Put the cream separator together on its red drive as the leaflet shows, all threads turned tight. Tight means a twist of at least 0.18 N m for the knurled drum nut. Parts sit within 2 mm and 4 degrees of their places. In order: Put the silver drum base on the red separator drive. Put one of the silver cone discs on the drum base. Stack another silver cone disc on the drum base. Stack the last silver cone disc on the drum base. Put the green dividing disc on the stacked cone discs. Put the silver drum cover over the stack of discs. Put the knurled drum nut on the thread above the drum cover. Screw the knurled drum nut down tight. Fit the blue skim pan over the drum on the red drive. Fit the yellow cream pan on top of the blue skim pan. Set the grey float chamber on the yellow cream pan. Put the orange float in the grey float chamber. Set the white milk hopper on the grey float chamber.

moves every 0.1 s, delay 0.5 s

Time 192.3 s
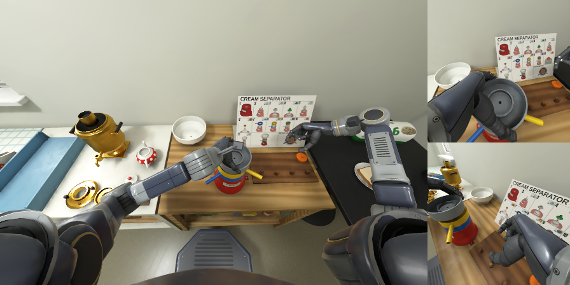C552 R586619342451582470447500585032t515514624i515579625m506544574r490540566l479539560e614598263 L522619328559581507511501401096t518526615i522387620m504387622r487391621l472395602e428618283 E500552

L499504499
L499505499i498519506
L499505499
L499505499
L500506499t493496502i498518505
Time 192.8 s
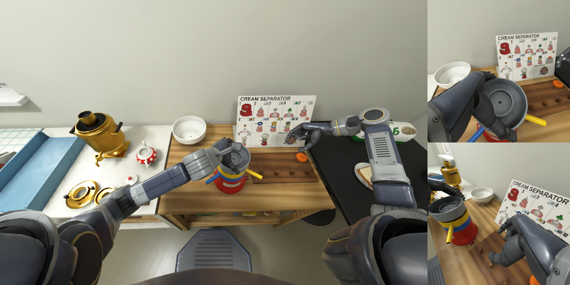C552 R586619342451582470447500585032t515514624i515579625m506544574r490540566l479539560e614598263 L521622328559581507511501401096t518526615i522386620m504387622r488391621l472395602e427619281 E500552

hold
L499499499t490496502i499518505r501506502
hold
Lt490495501i499517505m502510502
Lr501508502
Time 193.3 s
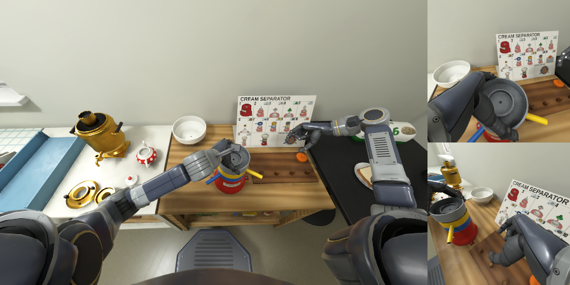C552 R586619342451582470448500585032t515514624i515579625m506544574r490540566l479539560e614598263 L521624329559580507511500401096t522526615i522386620m504387623r488392621l472395602e427620279 E500552

hold
hold
L500499499
L501502498501500499500
L500503498t496496501m501511502
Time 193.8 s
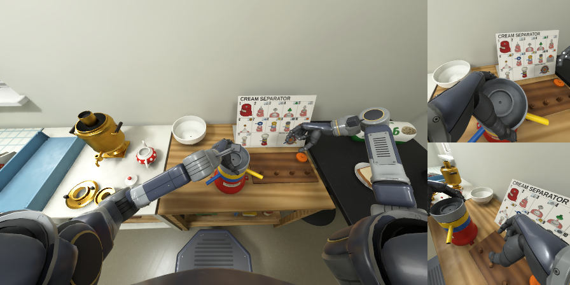C552 R586619342451582470447500585032t515514624i515579625m506544574r490540566l479539560e614598263 L521624328559581507511500401096t517526615i522387620m505387623r488391621l472395602e427620279 E500552

L499502498
hold
hold
R500490499t500502500i500499500 Lt496495503i498515505m501510502r501508502
R502483500500501500500t500510500i500490500 Lt498499501i499507503m501504501r500503501
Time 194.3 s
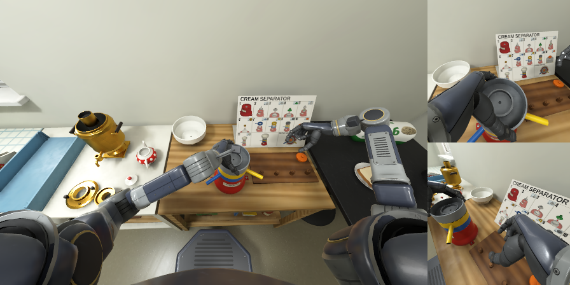C552 R586619342451582470447500585032t515514624i515579625m506544574r490540566l479539560e614598263 L521624328559580508511501401096t517526615i523387620m505387622r488391621l472395602e427621278 E500552

R507489502500506500500t501509499i501491499m500500499r500500499l500500499 Lt500500499i500499500m500499500r500499500
R513500504500512500500t500502500i500498500m500500501r499500500l501500500 Lt500502498i500499499m500498499r500498499l500498499
R519513505500518500500t500502500i500497500 Lt498503498i500498498m500497498r500497498l500497498
R524522507500522500500t500501501m500500501r500500501 Lt499504497i500498497m500497497r500497497l500495497
R525527508501523500500e494514481 Lt498508492i499490491m500489490r500487490l499487489
R525527508501523499500t500506499i500494499m500500499r501500500 L499498499t498508492i499487489m500487488r500485488l498484485
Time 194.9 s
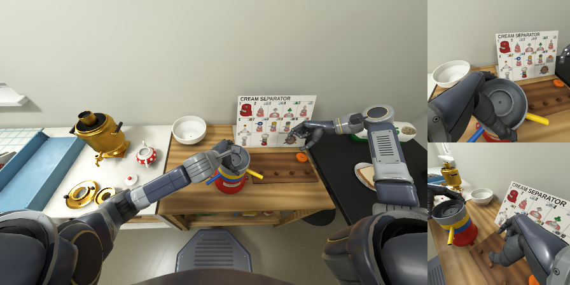C552 R587616342451582470448500585029t515516624i515577625m506544574r490540566l479539560e615597263 L521624328559580507511501401096t518526616i523386620m505387622r488391621l472395602e427621278 E500552

R525527508500523499500t502521495i503480495m500500497r500500497l500500498 L497489499t498505495l498488488
R525527508500522500500t500506499i500496499m500500499r500500499l500501500 L493480499500501500500i499495496r500492493l498493493
R525527508500522500500t500496501i499505501m500500501r500500501 L485482499500508500500t499500500l499497496
R524526508500523499500i498512503r500500502l500500501 L476489498500515501500t499499501e470492493
R524526508500523499500 L464496497500521501500l500499499e457489483
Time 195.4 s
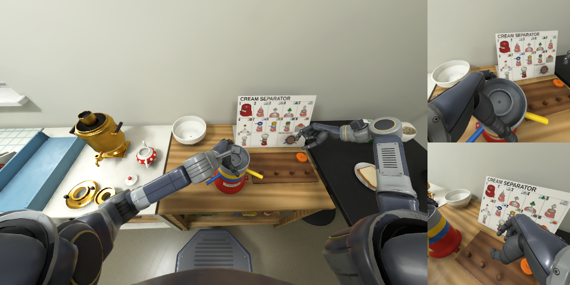C552 R597624347443582488479500598019t515522624i515570625m506543575r490540566l479539560e613602256 L521625328559580507511501401096t518532611i523381616m504381618r488385617l472390598e427621278 E500552

R523526508501523499500 L457500496500525501500l500500501e452485477
R523527508501523499500 L454501496500527500500l500500501e454481477
R523526508500522499500 L455502496500527500500l500500499
R517523506500517500500 L456502496500527500500l500499499
R511519504500512500500 L456501496499527501500
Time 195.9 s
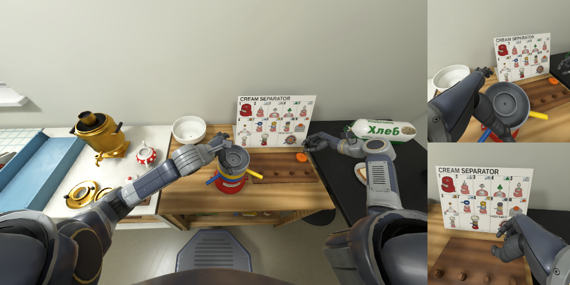C552 R611639352444582512522501598013t515527624i515567625m506543574r490540566l479539560e607610249 L515618328559581501500501400096t516536606i521371607m504370609r488370605l470376585e420618278 E500552

R505517502 L456501495499527501500
R502514500 L457501494500526500500
R500508499 L460501495500525500500
L465500495500522500500
L474500496500517500500
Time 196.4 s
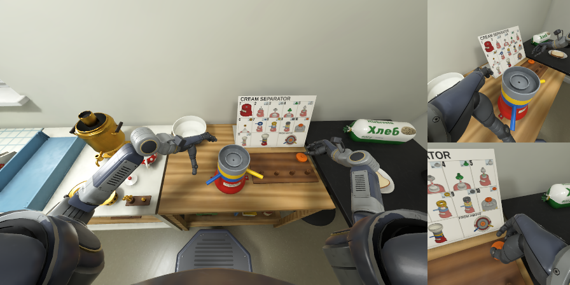C552 R625653358453582533558500582017t515524624i515569625m506543574r490540566l479539560e601616248 L492619325551582473453501412096t515536607i521371607m504370609r488370605l470377586e399608267 E500552

R500499499 L483500497500511500500
L491500498500506501500e497493505
hold
hold
hold
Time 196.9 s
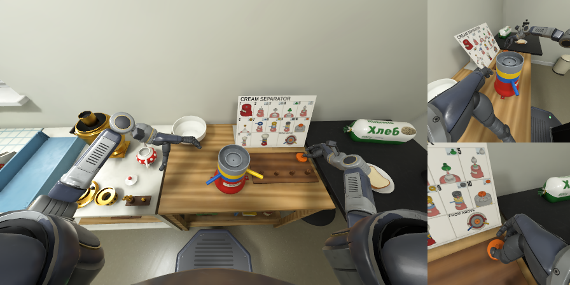C552 R626660359455582535562500579017t515524624i515569625m506543574r490540566l479539560e600617249 L467620322532582452417500445096t515536607i521371607m504370609r488370605l469375584e393601269 E500552

hold
hold
R500498499 L501500499
hold
hold
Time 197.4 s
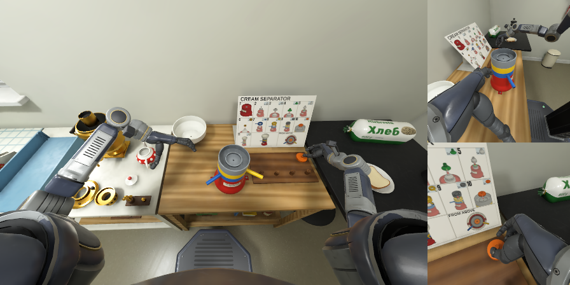C552 R626660359455582535562500579017t515524624i515569625m506543574r490540566l479539560e600617249 L464620321528582450413500451096t515536607i521371607m504370609r488370605l469375584e392599270 E500552

hold
Li500501501
Lt500495505i501506507m500503504r500509505l500501502
Lt502488510i502514512m501511509r499544510l502521517
Lt501482514i502519514m502514512r501580488l505558519
Lt500481511i502518511m502516511r502577465l509581491
Lt501487507i501512506m501515509r502546456l507564461
Lt499493503l505530460
Ll501504477
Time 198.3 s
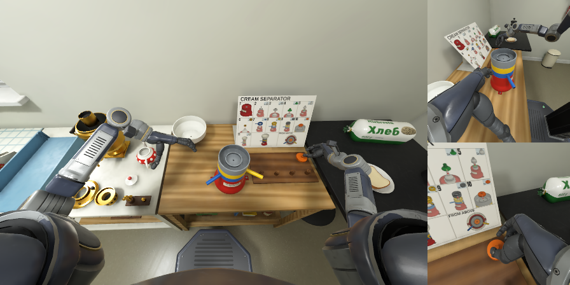C552 R626659359455582535562500579017t515524624i515569625m506543574r490540566l479539560e600617249 L464620321528582450413500451096t515535608i521372609m504370609r488371606l469375584e392599270 E500552

Ll500500493
L503500497502500501500r500500498l500500496
L508502492506499503500r500500498
L514504487509499505500r500500498
L519505483512499508500r500500498
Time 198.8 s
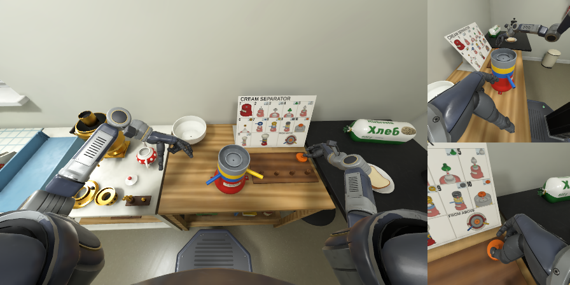C552 R626659359455582535562500579017t515524624i515569625m506543574r490540566l479539560e600617249 L464620321528582450413500451096t516513623i524394624m506393625r490459571l479461565e392599270 E500552

L523505481515499509500r500500498
L524506480516499509500
L524507480516499509500e499500498
L524507480515499509500
L523506479515499509500
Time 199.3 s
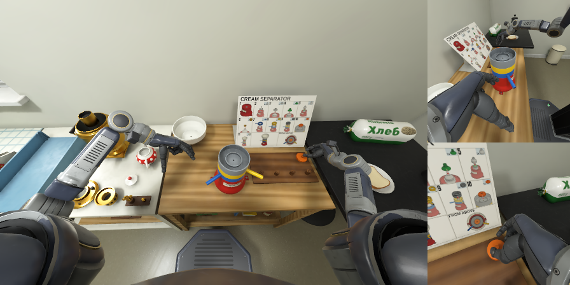C552 R626659359455582535562500579017t515524624i515569625m506543574r490540566l479539560e600617249 L468621319524587456413499451096t515512623i524394624m506394625r490460568l478461560e392600268 E500552

L523507480516498509500
L524507480516498509500
L524507480515499510500
L523507481516499510500
L523508482516499509500
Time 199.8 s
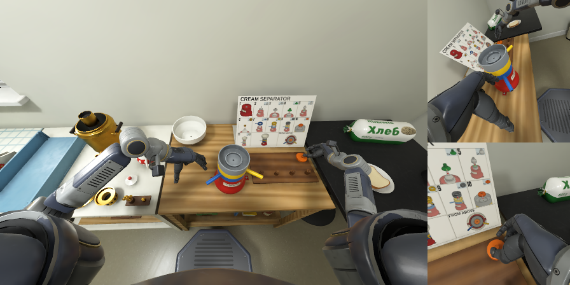C552 R626659359455582535562500579017t515524624i515569625m506543574r490540566l479539560e600617249 L482626309506599486414498448096t515512623i524394624m506394625r490460567l478461559e393602267 E500552

L522507483516499509500
L519507485516498509500
L521510487514498508500
L526517489510499505500
L527522494506500503500
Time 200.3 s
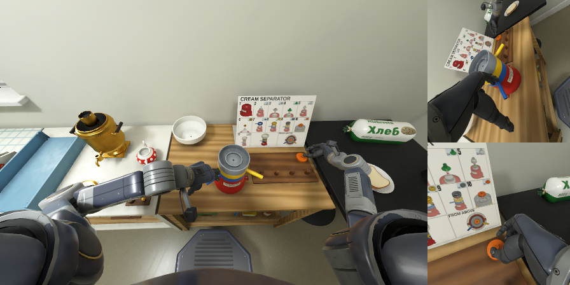C552 R626659359455582535562500579017t515524624i515569625m506543574r490540566l479539560e600617249 L493629300490599512416498446096t515512623i524394624m506394625r490460567l478461559e402605278 E500552

L523524501
L516520508
L507513514
L501506512
hold
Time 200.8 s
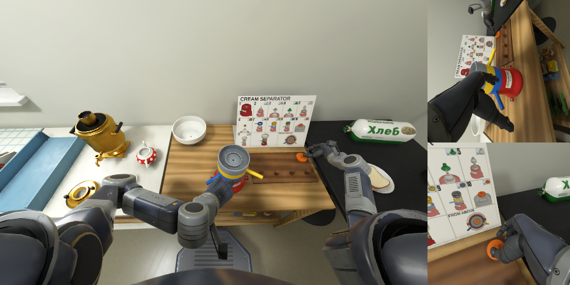C552 R626660359455582535562500579017t515524624i515569625m506543574r490540566l479539560e599617249 L507636293475590536417500443096t515512623i524394624m506394625r490460567l478461559e431615289 E500552

hold
L499500499
hold
hold
hold
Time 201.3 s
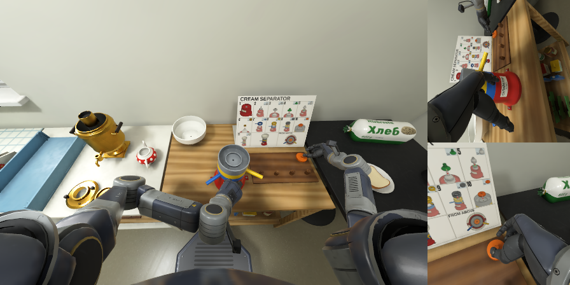C552 R626660359455582535562500579017t515524624i515569625m506543574r490540566l479539560e600617249 L513644298474589537417500444096t515512623i524394624m506394625r490460567l478461559e431615289 E500552

L499499499
hold
L499499499
L498499499
hold
L499499499
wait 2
L499500500
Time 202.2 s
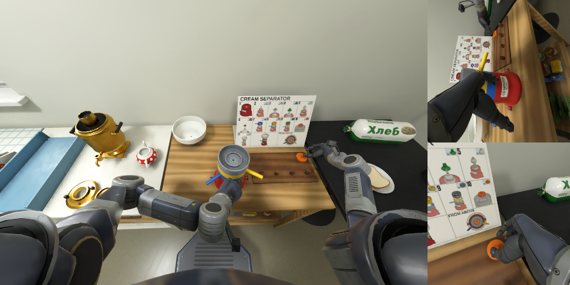C552 R626660359455582535562500579017t515524624i515569625m506543574r490540566l479539560e600617249 L512644298474589537417500444096t515512623i524394624m506394625r490460567l478461559e431615289 E500552

L499500501
L499500501
L499499501
L499499502
hold
L499500500
hold
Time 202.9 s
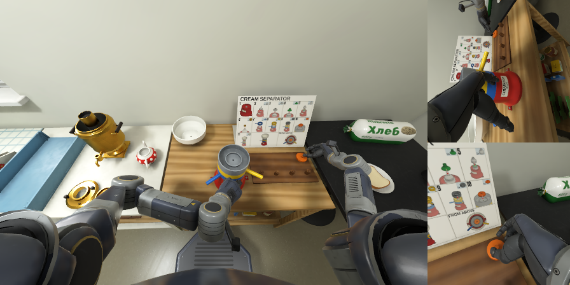C552 R626660359455582535562500579017t515524624i515569625m506543574r490540566l479539560e600617249 L512644299474589537417500444096t515512623i524394624m506394625r490460567l478461559e431615289 E500552

hold
hold
L499500500
L499500501
hold
hold
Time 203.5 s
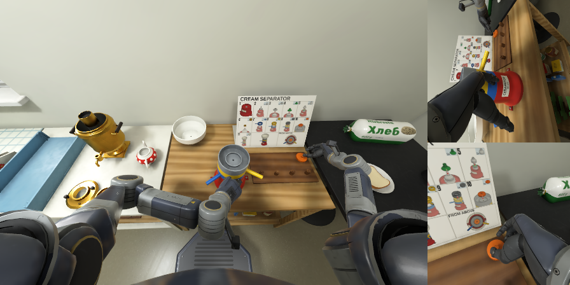C552 R626660359455582535562500579017t515524624i515569625m506543574r490540566l479539560e600617249 L512644300474589537417500444096t515512623i524394624m506394625r490460567l478461559e430614289 E500552

hold
hold
L499499500
L499499501
hold
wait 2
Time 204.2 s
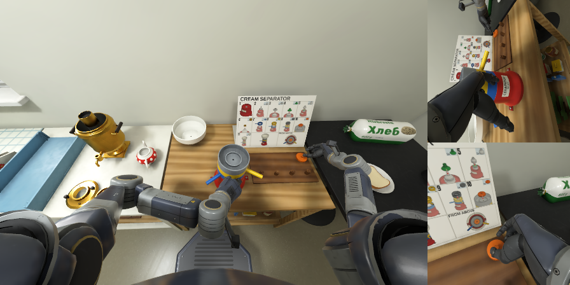C552 R626660359455582535562500579017t515524624i515569625m506543574r490540566l479539560e600617249 L512644300474589537417500444096t515512623i524394624m506394626r490460567l478461559e430614289 E500552

hold
hold
L498500501m499499499
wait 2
L499500500m498498500
hold
L499500498m497498500
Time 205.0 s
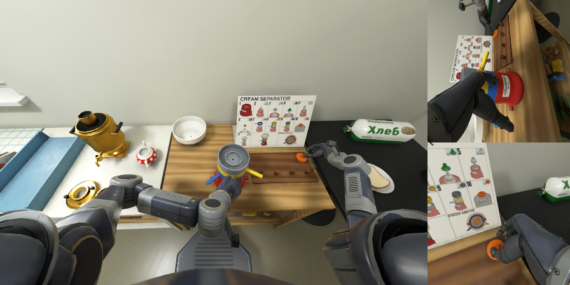C552 R626660359455582535562500579017t515524624i515569625m506543574r490540566l479539560e600617249 L512644301475589537417500444096t515512623i524394624m507394625r490460567l478461559e430614290 E500552

R499502499 L498497489e505501501
R499505499e501499500 L495492479e507502500
R499508499e501499500 L483479480m501500500
R500508499 L470467489499500499500
R499509499 L465470503491501495500
R498509499500501499500 L465480514482501491500m501501500
R498508500 L465486521479501488500
